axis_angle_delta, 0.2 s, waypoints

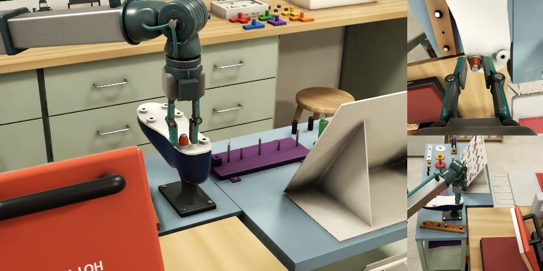R 650 -699 169, 0 0 -100, 98 -20 0, 26. Base. Camera 215 -1620 667, 41 80 -44, 89 -46 1

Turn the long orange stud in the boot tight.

position: 0.0 0.0 0.0; rotation: -0.01 -0.01 1.00 1.9
base: 0.0 0.0 0.0
